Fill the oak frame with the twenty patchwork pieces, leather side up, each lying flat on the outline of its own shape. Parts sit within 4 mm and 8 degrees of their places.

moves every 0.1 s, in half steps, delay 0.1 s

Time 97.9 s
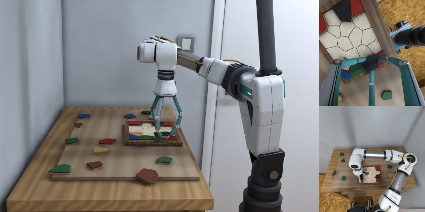C515 R513611559500600501563500423044t500471700i524514700m475514699e505542646

R503504499
hold
Ri496496498m504497499
hold
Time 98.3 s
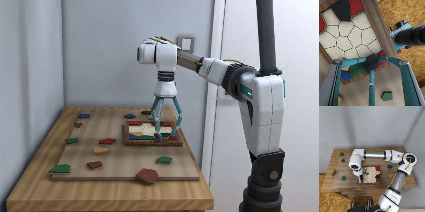C515 R513612559500600500563500423044t500471700i524514700m475514699e505543646

hold
Rt500502500i498499500m502498500
Rt500501500i500500501m500500501
Rt500499500i501501500m499500500
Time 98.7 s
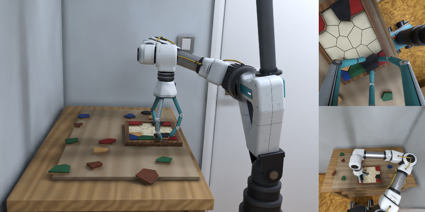C515 R513613559500600500563500423045t500471700i525513699m475514699e505543646

Rt500498500i501501500m499501500
Rt500498500i502501500m498501499
Rt500497500i503501500m497501500
Rt500496500i505503500m497502500
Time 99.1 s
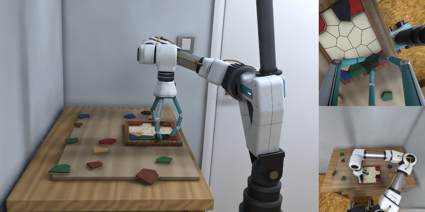C515 R513613559500600500563500423049t500469700i526514700m473515700e505543646

hold
Ri502502500
hold
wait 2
R503490499
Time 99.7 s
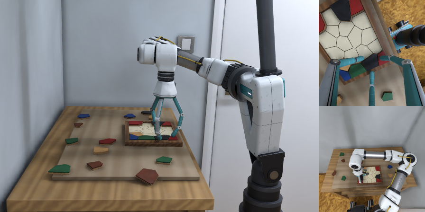C515 R513613559500600500563500423057t500465700i530517700m470517700e505543646

R501482503
R496476522497496497500
R491476550494490494500
R483484590489484488500
